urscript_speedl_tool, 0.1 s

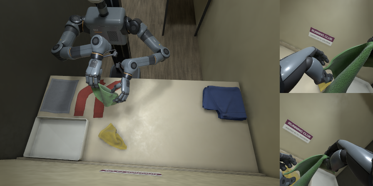R -261 720 354, -11 88 -47, -22 -48 -85, 0, tips 17 47 119, 25 59 124, 6 58 124, -13 53 121. L -192 839 329, -77 49 -42, -45 5 89, 40, tips 17 -19 124, 26 -75 125, 6 -75 124, -15 -76 121. Base. Camera 1196, -3 92 39, 100 4 0

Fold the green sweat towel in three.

speedl(in_tool([0.000, 0.000, 0.000, 0.00, 0.00, 0.00]), a=5) # right
rq_move(255) # right
set_thumb([0.000, 0.000, 0.000]) # right
set_index([0.000, 0.000, 0.000]) # right
set_middle([0.000, 0.000, 0.000]) # right
set_ring([0.000, 0.000, 0.000]) # right
speedl(in_tool([-0.004, -0.004, 0.014, 0.00, 0.00, 0.00]), a=5) # left
rq_move(150) # left
set_thumb([0.000, 0.000, 0.000]) # left
set_index([0.000, 0.000, 0.000]) # left
set_middle([0.000, 0.000, 0.000]) # left
set_ring([0.000, 0.000, 0.000]) # left
set_base([0.000, 0.000, 0.00])
